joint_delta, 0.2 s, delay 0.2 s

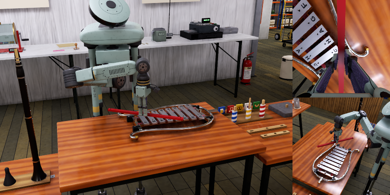R joints 39 104 -70 122 -68 99 22, 566 158 113, 1 0 -100, 91 -42 1, 17. Torso joints 575. Base. Camera 1964 75 719, -93 6 -35, 8 100 -2

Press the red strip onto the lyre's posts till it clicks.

R389506501512512489444490 B500500500
